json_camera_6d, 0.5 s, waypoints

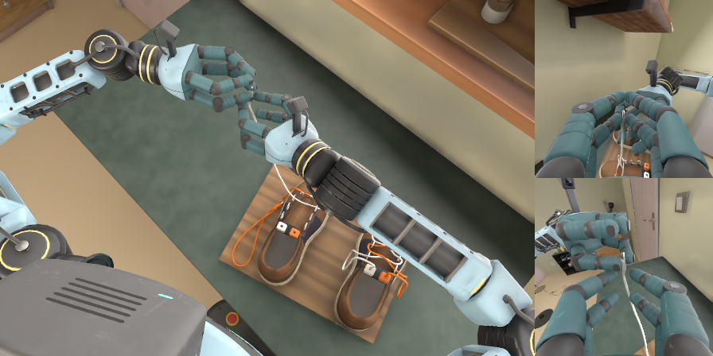R -23 -112 700, -60 -57 56, 80 -48 37, 15, tips 19 -16 131, 19 15 131, -19 16 131, -19 -16 131. L -34 -147 656, 97 22 -10, -24 86 -46, 0, tips 18 8 130, 19 -5 131, -19 -10 132, -19 9 132. Base. Camera 1025, -6 -38 -92
{"right": {"position": [-0.023, -0.112, 0.700], "rotation": [-0.054, -0.668, -0.742, 0.796, -0.477, 0.372], "gripper": 0.015, "thumb": [0.019, -0.016, 0.131], "index": [0.019, 0.015, 0.131], "middle": [-0.019, 0.016, 0.131], "ring": [-0.019, -0.016, 0.131]}, "left": {"position": [-0.034, -0.147, 0.656], "rotation": [0.015, -0.465, -0.885, -0.238, 0.858, -0.455], "gripper": 0.000, "thumb": [0.018, 0.008, 0.130], "index": [0.019, -0.005, 0.131], "middle": [-0.019, -0.010, 0.132], "ring": [-0.019, 0.009, 0.132]}, "base": [0.000, 0.000, 0.000]}

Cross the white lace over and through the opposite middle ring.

{"right": {"position": [-0.025, -0.113, 0.701], "rotation": [-0.053, -0.668, -0.742, 0.797, -0.476, 0.371], "gripper": 0.004, "thumb": [0.019, -0.010, 0.131], "index": [0.019, 0.010, 0.131], "middle": [-0.019, 0.010, 0.131], "ring": [-0.019, -0.012, 0.131]}, "left": {"position": [-0.033, -0.147, 0.655], "rotation": [0.017, -0.464, -0.886, -0.238, 0.858, -0.454], "gripper": 0.000, "thumb": [0.018, 0.006, 0.130], "index": [0.019, -0.002, 0.129], "middle": [-0.019, -0.004, 0.129], "ring": [-0.019, 0.003, 0.129]}, "base": [0.000, 0.000, 0.000]}
